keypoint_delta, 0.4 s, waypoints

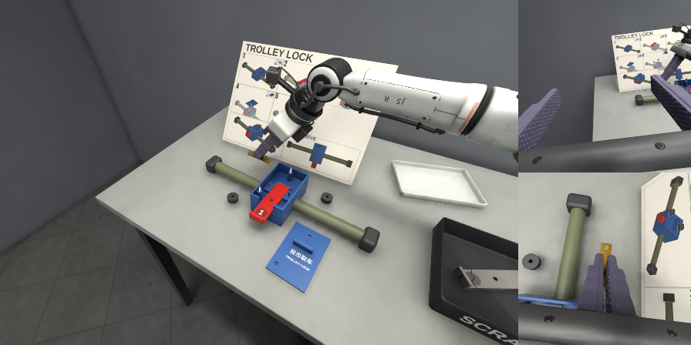R 4 373 478, -45 84 31, 56 0 83, 5. L -430 193 253, 54 7 84, 84 -3 -54, 128. Base. Camera 1250, 0 68 73, 100 0 0

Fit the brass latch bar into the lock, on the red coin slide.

R500491500502500504497500496 L500500500 B500500500
